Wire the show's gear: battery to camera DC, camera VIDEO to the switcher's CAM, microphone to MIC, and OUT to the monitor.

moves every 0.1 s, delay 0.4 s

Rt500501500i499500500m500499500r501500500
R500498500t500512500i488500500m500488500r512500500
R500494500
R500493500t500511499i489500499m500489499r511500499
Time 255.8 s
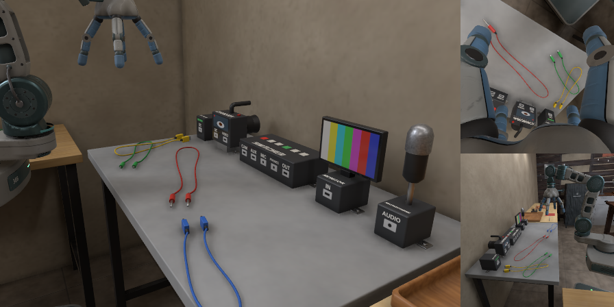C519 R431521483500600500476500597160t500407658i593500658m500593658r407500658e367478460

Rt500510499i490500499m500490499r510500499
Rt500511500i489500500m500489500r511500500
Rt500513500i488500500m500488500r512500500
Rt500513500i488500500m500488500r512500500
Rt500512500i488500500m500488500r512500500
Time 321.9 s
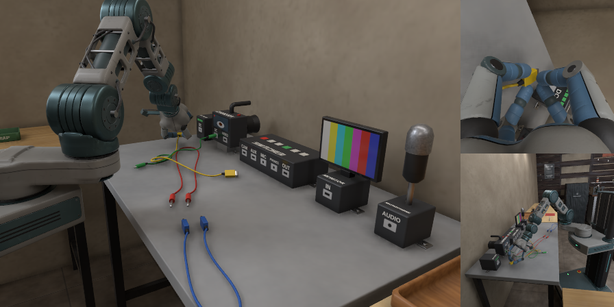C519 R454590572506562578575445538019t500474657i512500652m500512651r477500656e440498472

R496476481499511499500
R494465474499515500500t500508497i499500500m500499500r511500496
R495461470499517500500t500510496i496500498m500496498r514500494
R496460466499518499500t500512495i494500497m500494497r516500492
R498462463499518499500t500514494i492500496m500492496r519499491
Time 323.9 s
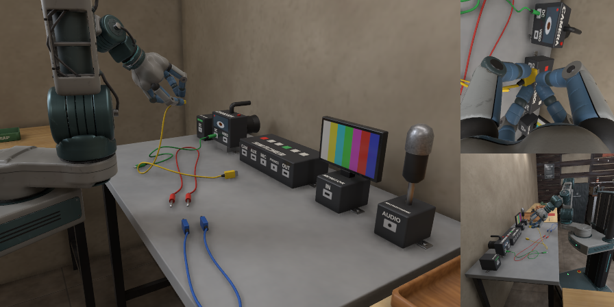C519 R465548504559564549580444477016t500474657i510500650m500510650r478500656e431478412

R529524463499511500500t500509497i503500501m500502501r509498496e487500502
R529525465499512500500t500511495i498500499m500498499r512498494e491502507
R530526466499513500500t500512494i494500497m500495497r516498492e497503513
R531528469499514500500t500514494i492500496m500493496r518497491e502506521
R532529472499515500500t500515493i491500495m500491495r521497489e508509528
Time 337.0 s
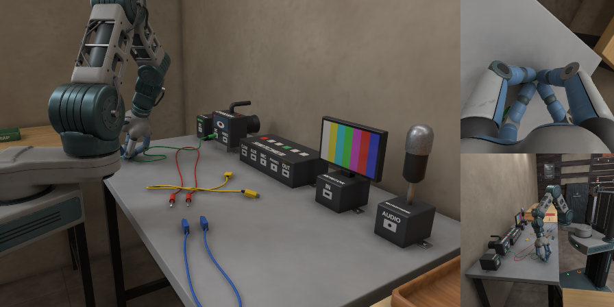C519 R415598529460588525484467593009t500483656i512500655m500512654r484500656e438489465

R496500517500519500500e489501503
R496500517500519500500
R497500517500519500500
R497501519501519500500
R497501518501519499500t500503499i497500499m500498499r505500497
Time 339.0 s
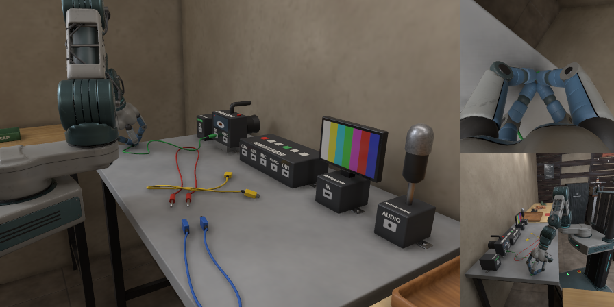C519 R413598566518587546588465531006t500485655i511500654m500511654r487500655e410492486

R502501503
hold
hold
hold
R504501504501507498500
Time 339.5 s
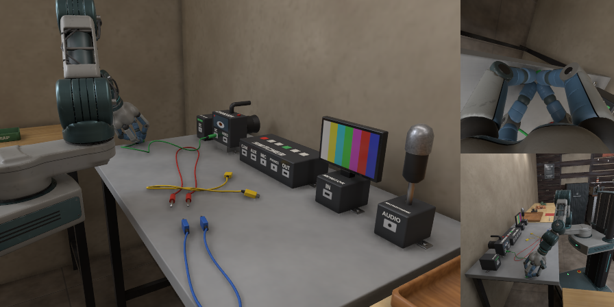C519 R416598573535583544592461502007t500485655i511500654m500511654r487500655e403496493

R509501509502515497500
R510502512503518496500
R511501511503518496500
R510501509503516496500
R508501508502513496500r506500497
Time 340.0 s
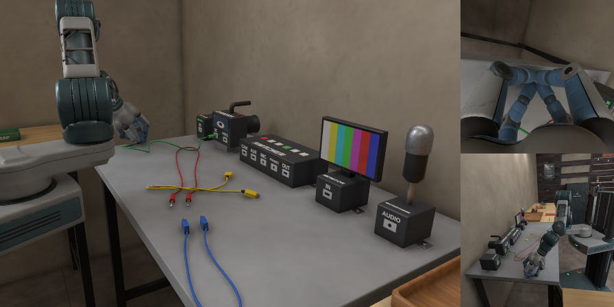C519 R417598574539581543591459494007t500485655i511500654m500511654r487500655e401497495

R503501507501507494500t500501499i500500499m500500499r502500498
R500500507499502491500t500494501i508500502m500508502r494500501
R499500505496500489500t500490502i514500504m500513504r488500503
R499500504494499489500t500490502i513500503m500513503r487500503
R499500503496499492500r488500503
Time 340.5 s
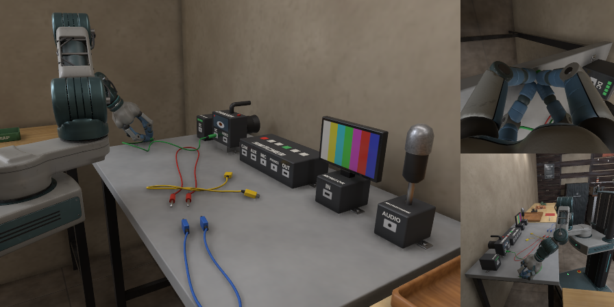C519 R422598579555577533583454468007t500485655i511500654m500511654r487500655e394505504

Rm500504501r495500501
Rr499500500
hold
hold
hold
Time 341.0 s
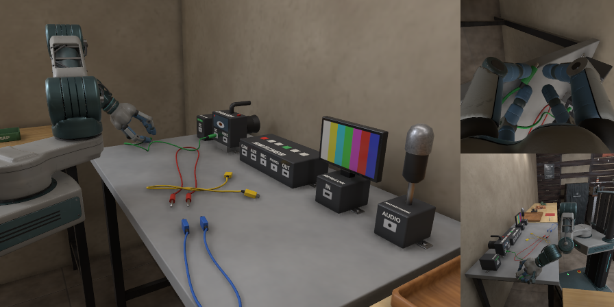C519 R422597581567569528574440471031t500474657i525500657m500525657r474500657e385511511

Rr501500500
hold
R501500500500496501500r499500500
R501499500501490502500r499500500
R502499499502485502500
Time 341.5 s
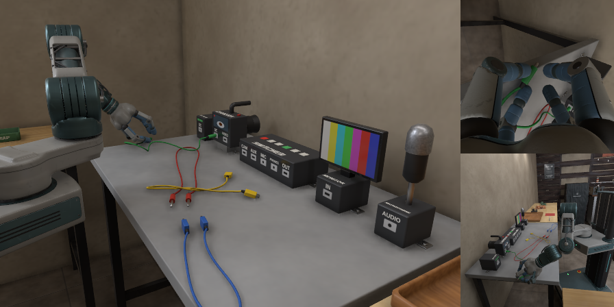C519 R422597581567569529574440471032t500474657i526500657m500526658r474500657e385512511

R501499499502483502500e521487478
R501499499502482503500
R501499499502482503500
R501499499502483503500
R501499500502483503500
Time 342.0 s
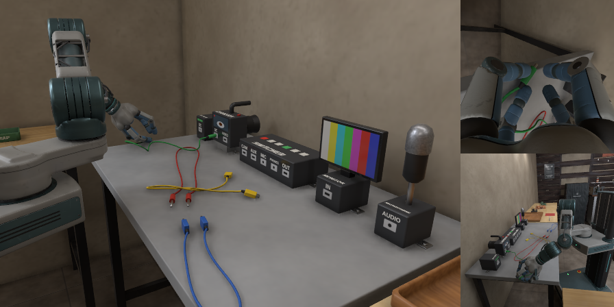C519 R422597581560569540579442482032t500474657i526500657m500526658r474500657e389508507

R502499500502482503500
R502499499502482503500
R501499499502483503500
R502499500502483503500
R502501500501486503500t500502499i498500499m500497499r503500499
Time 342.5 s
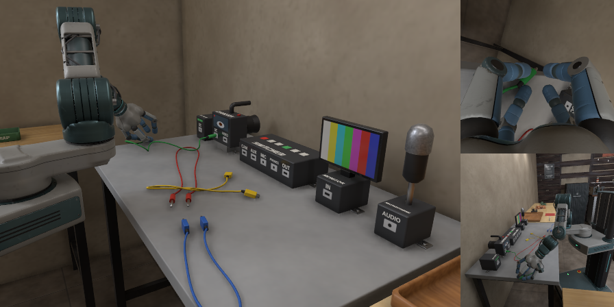C519 R422597582541570559584446506032t500474657i526500657m500526658r474500657e400501497

R501503499t500505498i493500497m500492497r508500497
R500506498t500510500i490500500m500493500r510500500
R499507498t500509501i491500501m500496501r509500501
R500505498500500500500t500502501i499500501m500498501r502500501
Rt500496500i497500501m500496501r495500501
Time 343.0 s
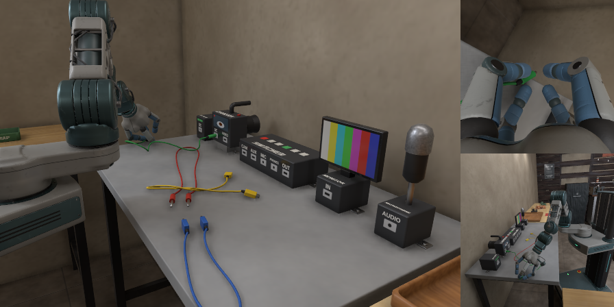C519 R422597582520569569581449528030t500475657i525500657m500524657r475500657e412498490

R500504499t500504498i498500498m500496498r503500498
Rt500507497i493500496m500493496r508500497
Rt500510496i490500494m500490494r512500495
Ri492500496
Rm500495497r510500495
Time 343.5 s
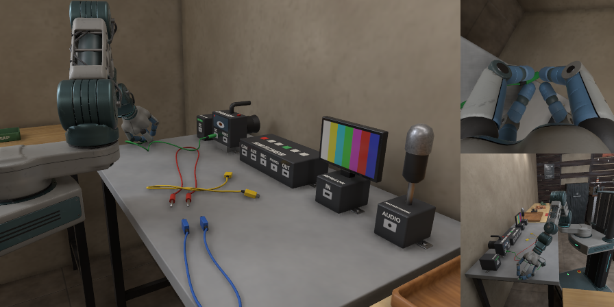C519 R422598581519569570581449528018t500480657i517500657m500517658r482500656e413498490

hold
R502502500499504500500
R504502502499511500500
R507502504500517500500
R508501505500519500500
R508501504500520499500
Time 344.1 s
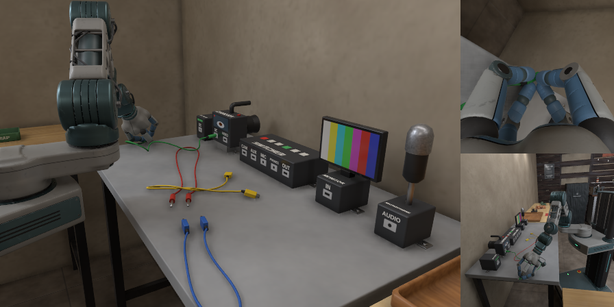C519 R422598581519569570581449528010t500482657i510500654m500511654r484500656e413498490

R509501504500520499500
R509501506500519500500
R511501507500519500500
R513500508500519499500
R514500510500519499500
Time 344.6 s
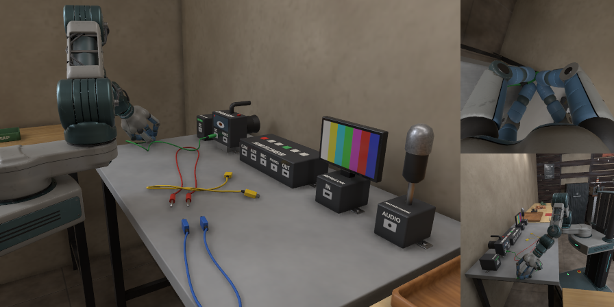C519 R425598582537569562586449505010t500482657i510500654m500511654r484500656e405501496

R517500512500519500500
R519500513500519500500
R516500511500515499500t500507497i498500499m500498499r508500496
Rt500506498i499500500m500499500r507500497
Rt500507497i498500499m500498499r508500496
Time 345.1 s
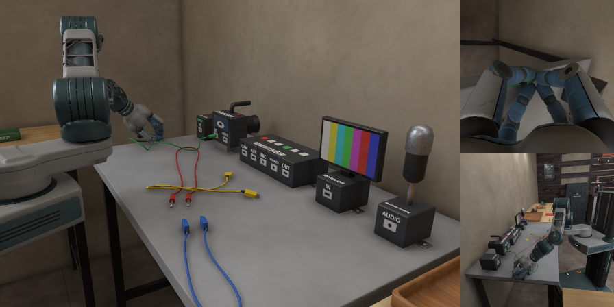C519 R431598586556569546583449476010t500482657i510500654m500511654r484500656e398507506

Rt500508497i496500498m500496498r510500496
Rt500505498i499500500m500499500r506500497
Rt500503499i502500501m500502501r504500499
hold
hold
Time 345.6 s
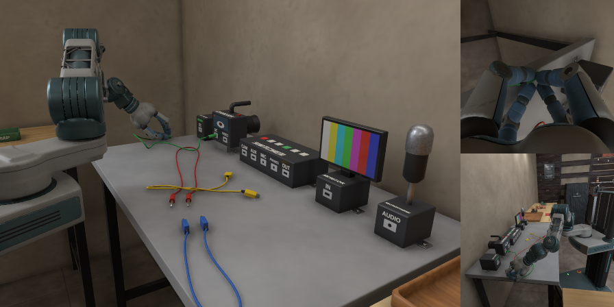C519 R437598590564569533576449460010t500482657i511500654m500512654r483500656e396514514

Rt500505498i499500500m500499500r505500498
R500501501498499499500t500506497i497500498m500497498r507500496
R498501502495496496500t500507497i496500498m500496498r509500496
R497501504491495492500t500506497i498500498m500497498r507500496
R497502505488497490500t500502499i503500501m500502501r503500498
R497503505487498489500t500498500i508500503m500507503r498500500
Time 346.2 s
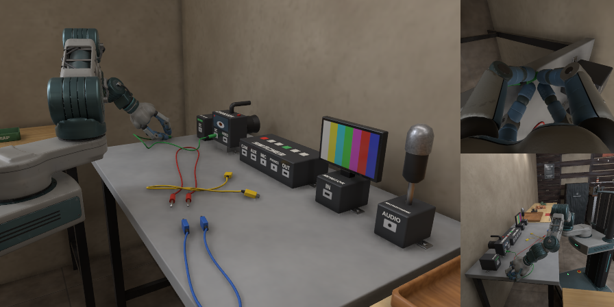C519 R437598590564569533576449460012t500482657i512500655m500514655r483500657e396514513

R497504505487499488500t500497500i509500503m500508503r497500501
R497505505486499487500t500497500r497500501
R496506505485499487500r497500501
R497505504486498487500t500499501
R497505503487498488500r498500501
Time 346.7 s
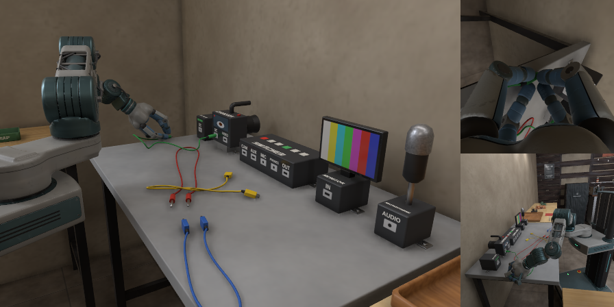C519 R437598591572565526570433474013t500482657i514500655m500514655r482500657e389521520

R498504500490499491500
R499502498
Rt500501499
hold
hold
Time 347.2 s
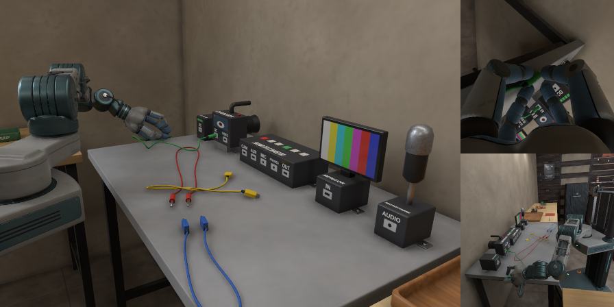C519 R436600593584552513553415496022t500479658i520500657m500520657r479500657e375542529

hold
hold
hold
Re501503500
Rr499500500e503509499
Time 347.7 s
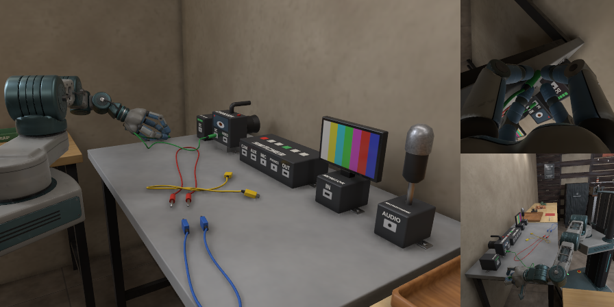C519 R435600593586549511550413499022t500479657i520500657m500520657r479500658e372549529

Rt500502500i499500500m500498500r502500500
R500501500500500500500t500504500i496500500m500496500r505500500
Rt500504500
R501502500t500499500i496500500m500496500r501500499
R501502500i496500500m500496500
R500500501t500501500i499500500m500499500r503500499
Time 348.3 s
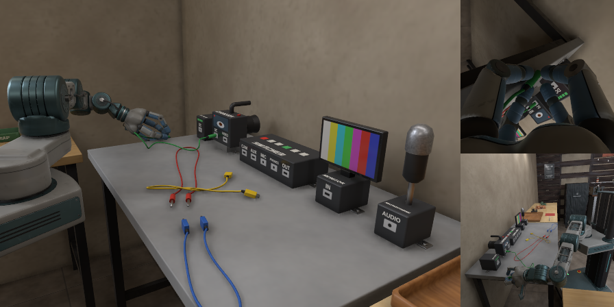C519 R435600593586549511550413499021t500480657i520500657m500520657r479500658e372551529

R498496503t500508497i493500496m500493496r511500496
R497486504t500513494i486500491m500486491r518500491
R497475503i486500492m500486492r517500492e493482500
R498478502500500500500t500507497i489500495m500490495r512500494e496478500
R499489500i490500495m500491495e500486500
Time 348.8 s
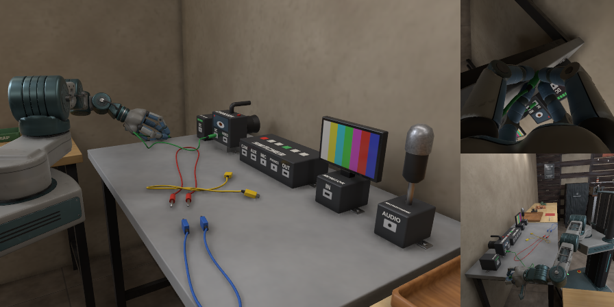C519 R435600592586549511549413499015t500481657i515500657m500514657r482500657e372551529

Rt500507497
hold
hold
hold
R504497499505500499500t500509495i487500492m500488493r514500492
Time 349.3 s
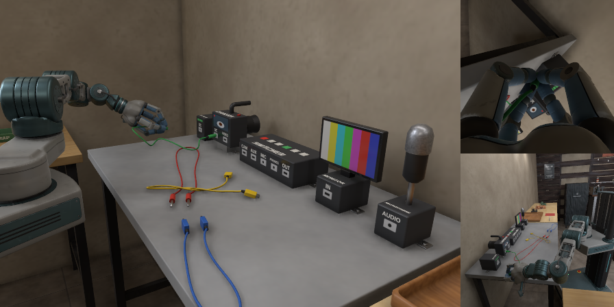C519 R434592594586549511550413500007t500485656i513500656m500511655r486500656e370544529

R508495495510500499500t500512493i482500489m500483490r519500489e490456493
R513495489514500500500t500514492i480500487m501481488r522500487e487454487
R511495484517499500500t500516491i477500485m501478485r525500484
R514495483518499501500t500518490i475500483m501475483r527500482
R519497485518499501500t500518489i474500482m501474482r528500480
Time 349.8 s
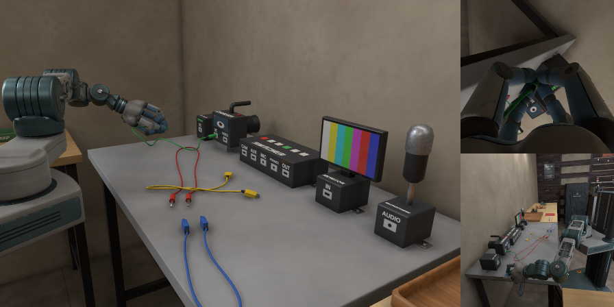C519 R434592594587548513549413497007t500485656i513500655m500511655r486500656e371540529

R519500486517499500500m501475482
R521501487517499500500m501475482
R527504487517499500500m501475482
R530507488517499500500
R528509489515499500500
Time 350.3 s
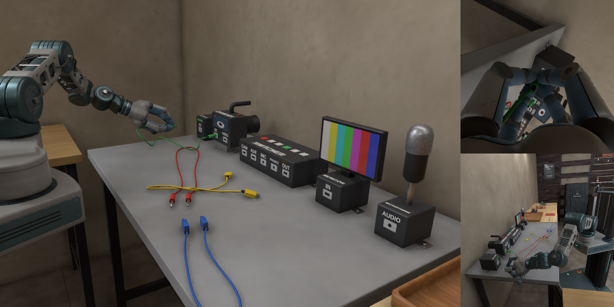C519 R443589588586543527549417473006t500486656i512500655m500510655r487500656e370521522

R524508491512500500500
R514504495507500499500
hold
hold
R500500500
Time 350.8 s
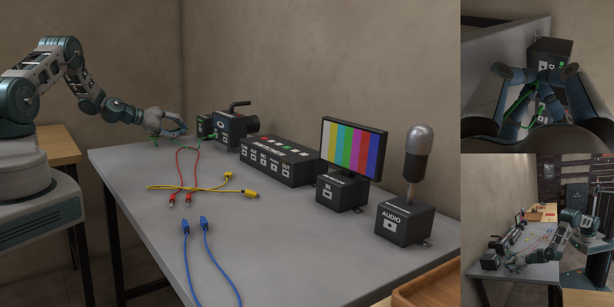C519 R456592582586533540550430450005t500486656i512500655m500510655r487500655e378519520

R501501500t500520487i471500479m500472479r531500478
R506502504501499497500t500522486i470500477m500470477r532500476
R510503507502498495500i469500477
R511502507r533500475
R508500505
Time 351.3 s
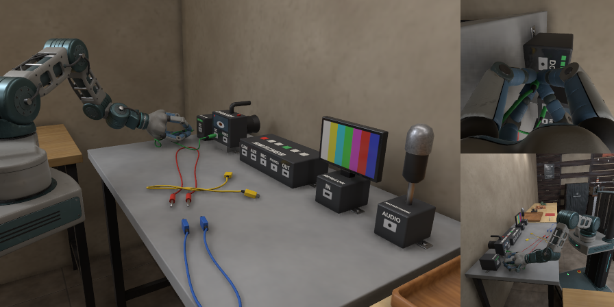C519 R460593581586530542550432446005t500486656i512500655m500510655r487500655e381521520

R505500503
R504500502
R504499502
R505499502501500500500
R505500503
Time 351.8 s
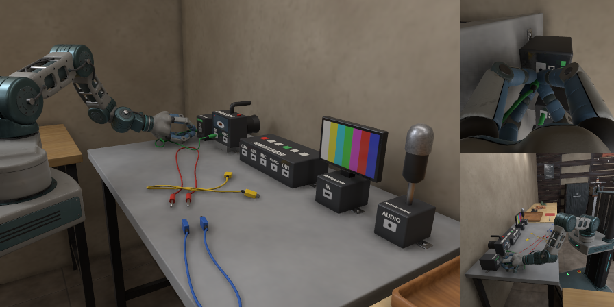C519 R464593583587525543547431445005t500486655i512500655m500510655r487500655e384525522

R506500503
R507500503
R509500503
R509500504
R510500504
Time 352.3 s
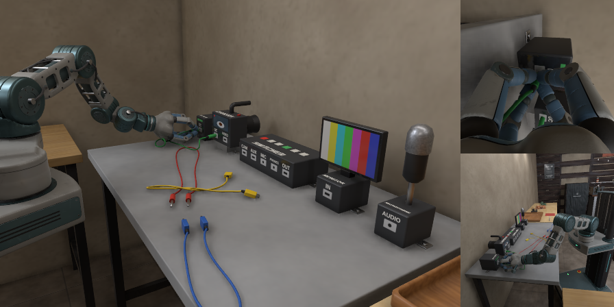C519 R465593585586525544548432445005t500486655i512500655m500510655r487500655e385526522

hold
hold
hold
hold
R507500502
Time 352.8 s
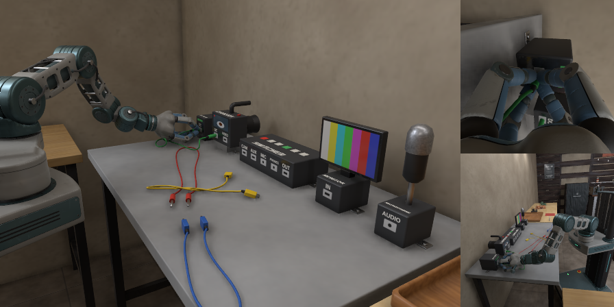C519 R466593585586525544548431445005t500486655i511500655m500510654r487500655e386526523

hold
R506500502
R503500500
R500500499
R498500498
R497500498
hold
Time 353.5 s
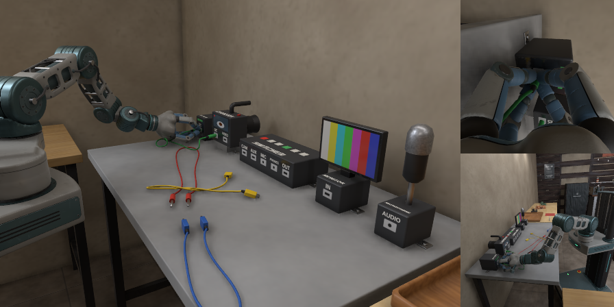C519 R467593586586525544548431445005t500486655i511500655m500510654r487500655e387526523

hold
R499500499
R500500500t500517490i476500484m500477484r526500483
Rt500506497i491500495m500492495r509500495
R499499500t500499500i501500500m500501500r499500500
R498497499t500497500i503500500m500503500r497500500
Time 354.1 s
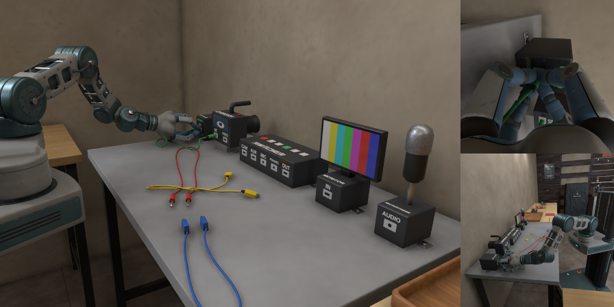C519 R467593586587525544547432445005t500486655i512500655m500510654r487500655e386526523

R497496498t500495500i505500500m500505500r496500500
R494493496498498503500t500491500i510500501m500511501r491500500
R491489493496497507500t500491501m500511502r490500501
R489479485495496510500t500495501i507500502r491500501
R488472480494496511500t500499501i504500501r497500501
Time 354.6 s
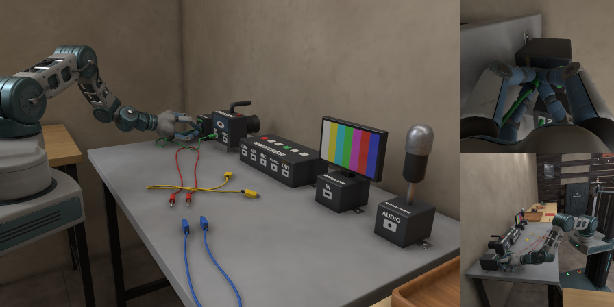C519 R466593585586525544548432445011t500483656i514500655m500513655r484500656e386526523

R493479484496497508500m500502501
R498492494m500502501
R501500500
hold
hold
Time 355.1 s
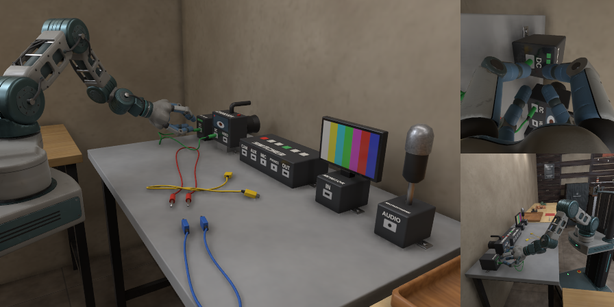C519 R461583579579539546560435453030t500474657i524500657m500524657r474500657e385507514

hold
R496493488499502501500t500499500i502500500m500501500r499500500
R492485475499505502500
R490479465499507503500m500501500
R491478461498508504500
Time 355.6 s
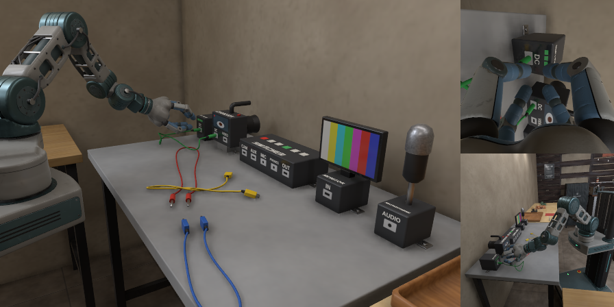C519 R461583578578541546561436454031t500475657i525500657m500525657r474500658e385504511

R497480456497508505500
R503483453498508505500
R511489453498508505500
R516493454498508504500
R520495454498508504500
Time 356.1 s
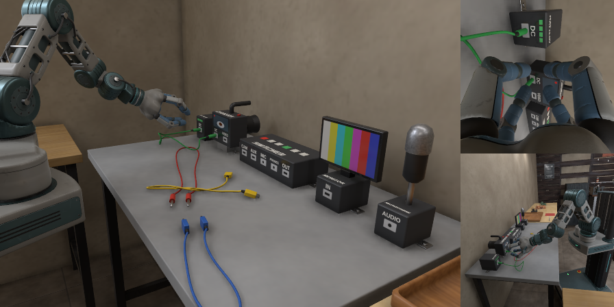C519 R457574563580546538559437450033t500474657i527500657m500526657r473500658e380495502

R521496455499508504500
R522496455499507504500
R522497455499507504500
R521498455498507505500
R520498455498507505500
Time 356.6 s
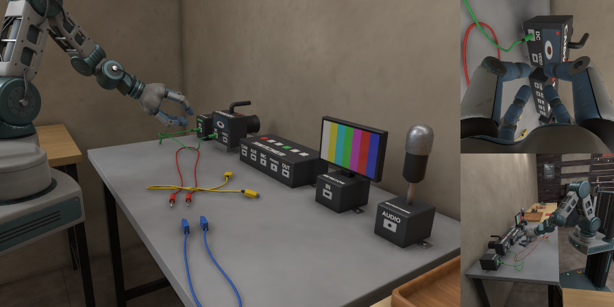C519 R464569538581553525557440443033t500474657i527500657m500526657r473500658e381485487

R519499455499507504500
R519500454500507504500
R518501454500507504500e500499487
R517502453500507504500e500500489
R515502453499507504500e503499490
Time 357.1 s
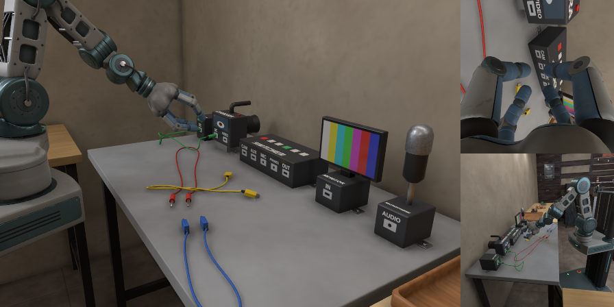C519 R476568514579560514554443438033t500474657i527500657m500526657r473500658e384480475

R517502453499507504500e506500492
R518503453500507504500
R516504454500507504500
R518507454500507505500
R519511456500508505500
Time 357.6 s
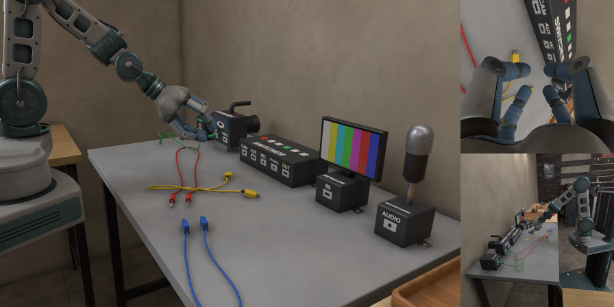C519 R485569489576565503549447431033t500474657i527500657m500526657r473500658e386479468

R519518459500509505500
R520524464501509505500
R519525470501508505500
R516522477501507504500
R509513488500504502500
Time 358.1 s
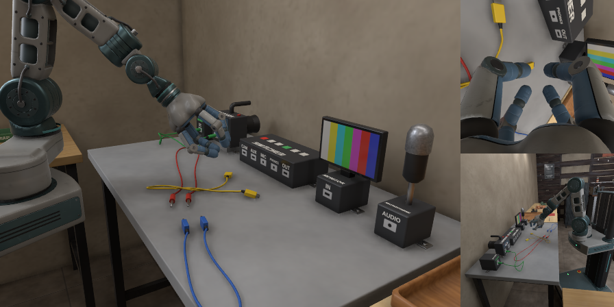C519 R494574464570572494544451425033t500474657i527500657m500526657r473500658e394479466

R502504496500502501500
hold
hold
R513507504498500493500t500494500i506500500m500507500r494500500
R525515508497500487500t500492500i508500500m500508500r492500500
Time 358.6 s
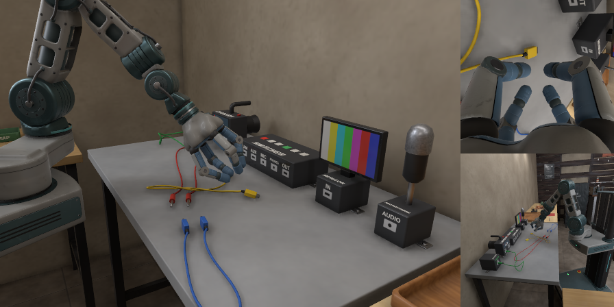C519 R502584452563576487538454420033t500474657i527500657m500526657r473500658e411482464

R528523510497500487500
R523524508497500490500m500504500
R513520505498499494500
R504514502t500505500i496500500m500495500r505500500
R499510500500500499500t500505500m500495500
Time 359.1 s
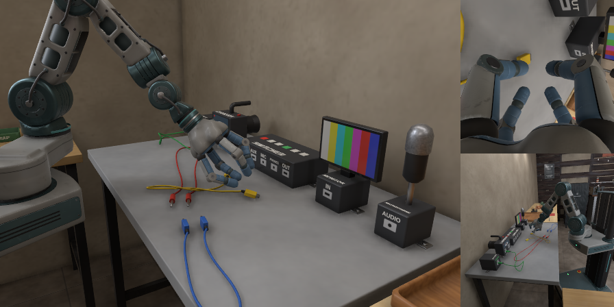C519 R509588454571569485532449421045t500468657i532500657m500532657r468500658e417485465

R497508500t500510500i490500500m500490500r511500500
R497506501t500512500i489500500m500488500r512500500
R497505500t500512500i489500500m500488500r512500500
Rt500498500i489500500m500492500r498500500
Rt500505497i496500498m500496497r508500496
